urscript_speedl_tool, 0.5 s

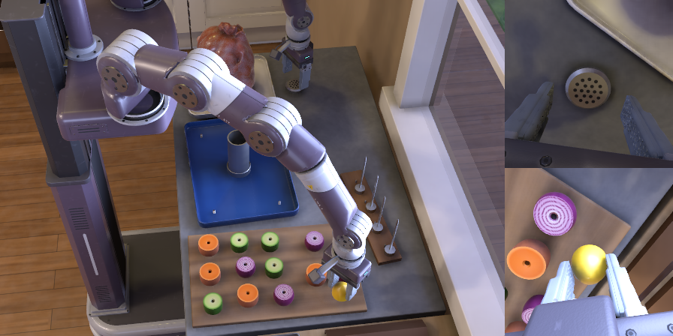R 202 1326 788, 1 100 0, 74 -1 -67, 38. L 129 1347 1517, 0 100 0, -53 0 85, 76. Base. Camera 2195, 0 76 65, 100 0 0

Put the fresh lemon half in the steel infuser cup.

speedl(in_tool([0.062, -0.189, -0.170, 0.01, -0.01, -0.10]), a=5) # right
rq_move(156) # right
speedl(in_tool([0.000, 0.001, 0.000, 0.00, 0.00, 0.00]), a=5) # left
rq_move(49) # left
set_base([0.000, 0.000, 0.000])
